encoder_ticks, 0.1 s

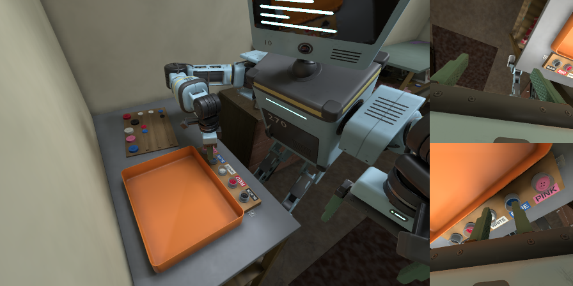R joints 120 38 -86 123 -86 92 -64, 402 -128 96, -4 3 -100, -53 -85 0, 37. L joints 0 125 48 100 -59 96 -146, 460 363 299, 0 1 -100, 0 -100 -1, 110. Torso joints 359. Base. Camera 748 319 628, -48 -59 -65, -78 62 3
3408,2486,1066,3446,1066,3092,1323,37,2049,3468,2599,3185,1378,3142,392,110,359,0,0,2048

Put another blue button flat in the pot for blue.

3420,2580,1060,3445,1071,3097,1316,37,2048,3468,2598,3187,1377,3140,393,110,360,0,0,2048
